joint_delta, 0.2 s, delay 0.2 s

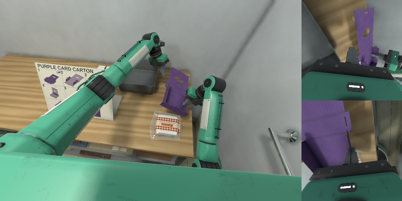R joints 18 -5 4 104 21 -116 19, 557 -161 87, 9 41 -91, -18 -89 -42, 1. L joints 64 -1 -45 44 65 -93 -1, 732 -29 155, -16 -40 -90, -52 -74 42, 0. Torso joints 736. Base. Camera 129 5 697, 58 5 -81, 8 -100 0

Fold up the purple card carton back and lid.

R500500500500500500500499 L477466494446474550539500 B500500500
